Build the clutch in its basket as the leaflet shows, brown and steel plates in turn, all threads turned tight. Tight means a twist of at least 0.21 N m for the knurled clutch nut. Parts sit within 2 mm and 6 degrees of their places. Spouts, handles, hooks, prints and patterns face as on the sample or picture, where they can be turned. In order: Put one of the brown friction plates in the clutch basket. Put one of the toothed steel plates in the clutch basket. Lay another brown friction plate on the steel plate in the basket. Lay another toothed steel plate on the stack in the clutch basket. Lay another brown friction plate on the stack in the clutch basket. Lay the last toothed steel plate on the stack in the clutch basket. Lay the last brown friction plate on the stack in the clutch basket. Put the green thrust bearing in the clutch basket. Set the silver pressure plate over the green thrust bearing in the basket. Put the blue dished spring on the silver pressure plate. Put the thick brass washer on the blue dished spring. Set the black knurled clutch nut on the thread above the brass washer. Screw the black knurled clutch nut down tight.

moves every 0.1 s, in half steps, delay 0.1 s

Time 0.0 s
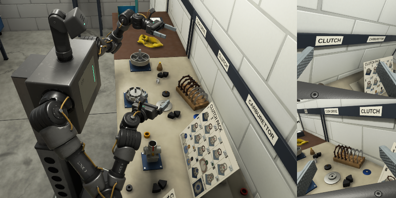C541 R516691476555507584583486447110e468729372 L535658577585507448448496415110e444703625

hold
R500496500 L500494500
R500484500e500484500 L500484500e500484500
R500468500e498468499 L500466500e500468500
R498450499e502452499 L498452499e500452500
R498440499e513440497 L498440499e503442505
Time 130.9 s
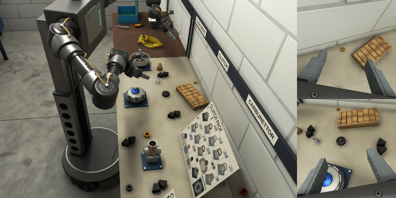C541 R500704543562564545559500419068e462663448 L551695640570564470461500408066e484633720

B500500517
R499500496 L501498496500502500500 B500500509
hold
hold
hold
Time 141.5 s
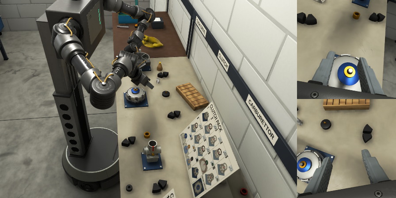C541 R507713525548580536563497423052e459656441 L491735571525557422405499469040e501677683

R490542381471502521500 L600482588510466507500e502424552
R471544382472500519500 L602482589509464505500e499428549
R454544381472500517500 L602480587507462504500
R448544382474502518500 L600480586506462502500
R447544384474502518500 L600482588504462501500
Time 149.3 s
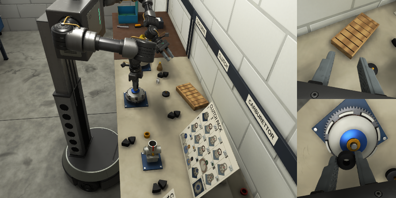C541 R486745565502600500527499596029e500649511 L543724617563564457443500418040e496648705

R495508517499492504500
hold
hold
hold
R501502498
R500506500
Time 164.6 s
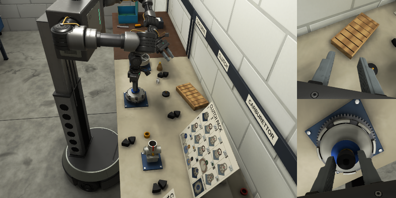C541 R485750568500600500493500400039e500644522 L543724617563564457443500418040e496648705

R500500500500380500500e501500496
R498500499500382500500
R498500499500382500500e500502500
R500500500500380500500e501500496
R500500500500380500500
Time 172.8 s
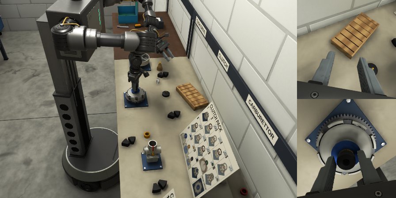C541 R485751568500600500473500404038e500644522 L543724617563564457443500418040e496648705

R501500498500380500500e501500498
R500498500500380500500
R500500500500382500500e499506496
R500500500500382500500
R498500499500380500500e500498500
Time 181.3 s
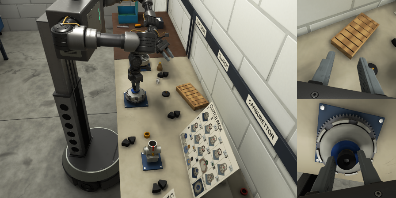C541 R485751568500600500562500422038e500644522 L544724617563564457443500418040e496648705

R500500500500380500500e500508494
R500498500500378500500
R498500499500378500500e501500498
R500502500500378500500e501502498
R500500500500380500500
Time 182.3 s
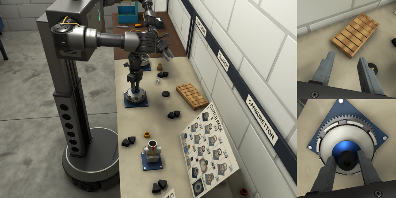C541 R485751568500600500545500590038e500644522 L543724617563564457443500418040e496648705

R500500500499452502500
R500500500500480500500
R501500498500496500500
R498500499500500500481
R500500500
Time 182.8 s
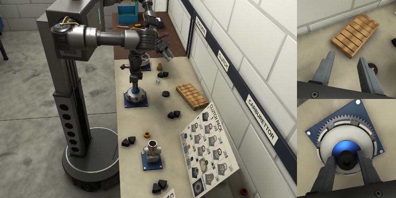C541 R485751568500600500516500599038e500642524 L543724617563564457443500418040e496648705

hold
hold
R501500498500504500500
R501500498500526500500
R500500500500550500500
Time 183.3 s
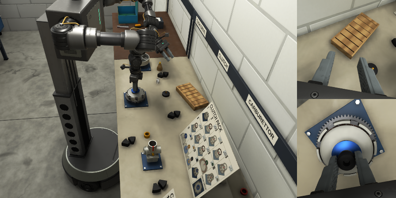C541 R485751568500600500519500598029e500642523 L543724617563564457443500418040e496648705

R501500498500578500500
R501500498500598500500
R501500498500608500500
R501500498500610500500
R501500498500610500500
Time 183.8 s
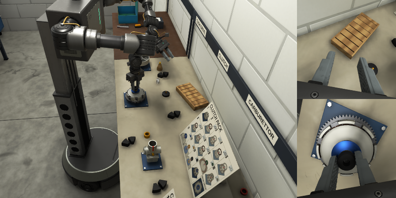C541 R485751568500600500579500561029e500647520 L543724617563564457443500418040e496648705

R499500498500610500500
R499500498500610500500e497520489
R499500498500608500500
R499500498500594500500
R499500498500574500500
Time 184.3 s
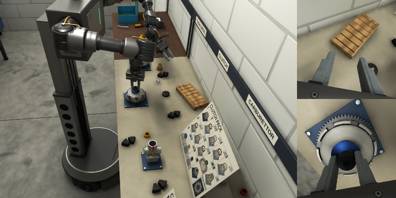C541 R485751568500600500597500475029e499652517 L544724617563564457443500418040e496648705

R499500498500544500500
hold
hold
hold
R499500498500524500500
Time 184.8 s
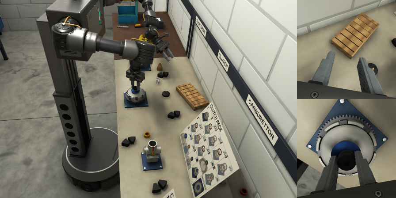C541 R485751568500600500587500450029e499654516 L543724617563564457443500418040e496648705

R499500498500550500500
R497500497500580500500
R497500497500598500500e498514493
R496500499500608500500e502496501
R496500499500610500500e501494502
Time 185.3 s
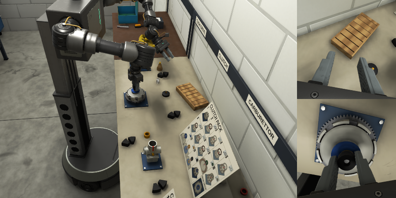C541 R485751568500600500547500412029e498657515 L544725617563564457443500418040e496648705

R496500499500610500500
R496500499500610500500e501500498
R496500499500608500500e501496502
R496500499500606500500
R496500499500594500500e499506496
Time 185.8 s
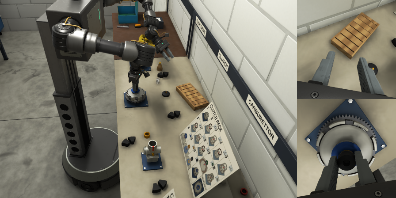C541 R485751568500600500459500409029e499656515 L544724617563564457443500418040e496648705

R498500501500574500500e503490505
R498500501500544500500e504482509
hold
hold
hold
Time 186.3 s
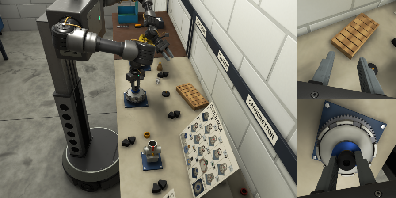C541 R485751568500600500424500436029e499655516 L544724617563564457443500418040e496648705

hold
R498500501500524500500
R498500501500550500500
R498500501501580498500
R498500501501598498500e500502500
R498500501501608498500e501496502
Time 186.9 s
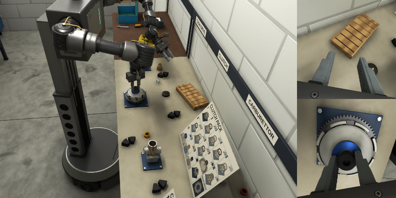C541 R485751568500600500408500460029e498657515 L544724617563564457443500418040e496648705

R498500501501610498500
R498502501501610498500e500500500
R499502502501610498500e503490505
R499502502501610498500
R499502502501606498500
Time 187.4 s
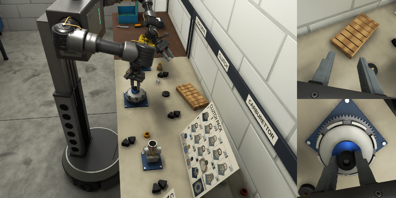C541 R485752568499600500412500548029e499656515 L544724616563564457443500418040e496648705

R500502500500594500500
R500502500500576500500
R500502500500546500500
hold
hold
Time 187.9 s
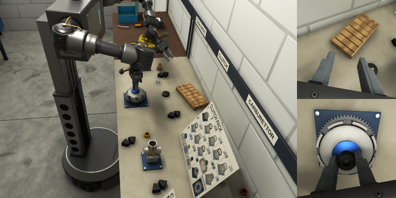C541 R485752568500600500463500593029e498660514 L543724617563564457443500418040e496648705

hold
R500500500500502500517
hold
hold
hold
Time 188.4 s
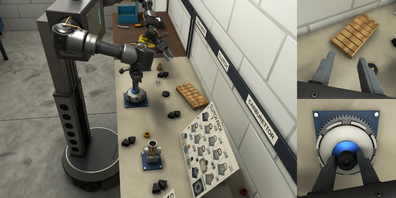C541 R485752568500600500465500594043e498660514 L543724617563564457443500418040e496648705

R500500500
hold
R500494500500500500509e503486505
R500482500e507472506
R500466500500500500515e509460507
R498450499e502488492
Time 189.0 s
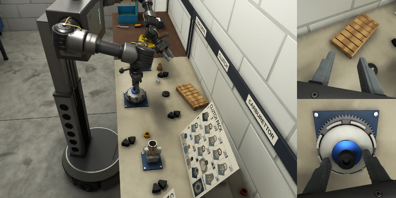C541 R485750568500600500466500594055e498658514 L544724617563564457443500418040e496648705

R500444500500498500500e497514482
R502456499e494524484
R503472497e496514491
R502488499e499504498
hold
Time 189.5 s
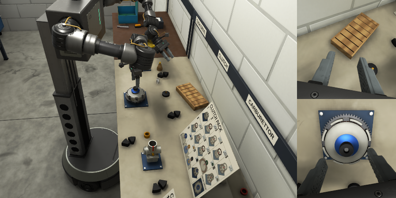C541 R485740568500600500465500594070e498658511 L543724616563564457443500418040e496648705

hold
hold
hold
hold
hold
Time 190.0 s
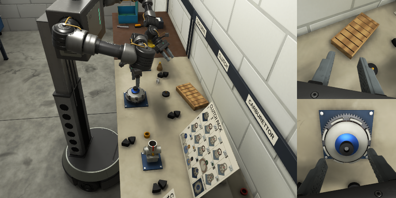C541 R485739568500600500465500594070e498658511 L543724617563564457443500418040e496648705

hold
hold
hold
hold
hold
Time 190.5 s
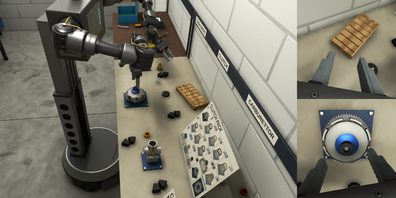C541 R485739568500600500465500594070e498658511 L543724617563564457443500418040e496648705

hold
hold
hold
hold
hold
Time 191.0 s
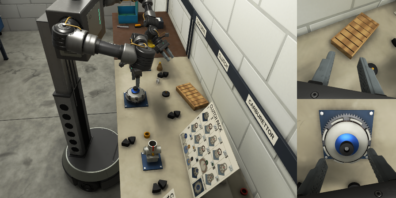C541 R485739568500600500465500594070e498658511 L543724617563564457443500418040e496648705

done
